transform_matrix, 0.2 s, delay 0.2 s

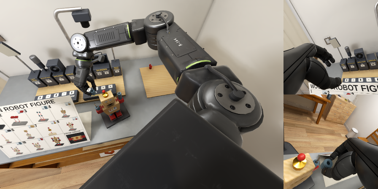R 479 -82 1094, -20 -6 -98, -30 95 0, 8, tips 13 24 105, 13 53 106, 5 37 57, -8 35 50, -18 34 46. L 581 201 1214, 38 -34 -86, -92 0 -40, 35, tips 13 -15 104, 20 -63 105, 5 -63 106, -8 -33 55, -18 -33 50. Base. Head -43 57. Camera 106 -47 1531, 39 -37 -84, -68 -73 0
right matrix: -0.931 -0.305 -0.199 0.479 -0.298 0.952 -0.063 -0.082 0.208 0.001 -0.978 1.094; gripper: 0.008; thumb: 0.013 0.024 0.105; index: 0.013 0.053 0.106; middle: 0.005 0.037 0.057; ring: -0.008 0.035 0.050; little: -0.018 0.034 0.046
left matrix: -0.137 -0.916 0.377 0.581 -0.940 0.000 -0.341 0.201 0.313 -0.401 -0.861 1.214; gripper: 0.035; thumb: 0.013 -0.015 0.104; index: 0.020 -0.063 0.105; middle: 0.005 -0.063 0.106; ring: -0.008 -0.033 0.055; little: -0.018 -0.033 0.050
base: 0.000 0.000 0.000
head: -0.753 1.000

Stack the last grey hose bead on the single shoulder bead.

right matrix: -0.827 -0.532 -0.183 0.454 -0.519 0.847 -0.115 -0.042 0.216 0.000 -0.976 1.082; gripper: 0.000; thumb: 0.014 0.031 0.103; index: 0.014 0.046 0.104; little: -0.018 0.033 0.046
left matrix: -0.137 -0.916 0.377 0.581 -0.940 0.000 -0.341 0.202 0.312 -0.401 -0.861 1.213; gripper: 0.036; thumb: 0.013 -0.014 0.104; ring: -0.009 -0.033 0.055
